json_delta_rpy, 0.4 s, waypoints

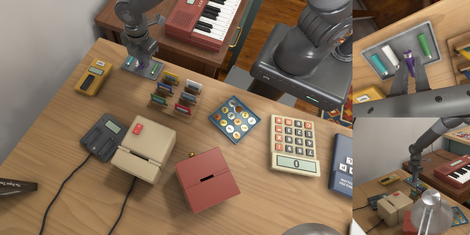R 365 -460 44, 0 0 -100, 2 100 0, 14. Camera 703 -129 633, -34 -19 -92, -51 86 1

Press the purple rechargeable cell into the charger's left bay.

{"arm": {"position": {"x": 25.9, "y": 6.1, "z": 15.2}, "rotation": {"roll": -1.0, "pitch": 0.0, "yaw": -25.9}, "grip": 0.00}}
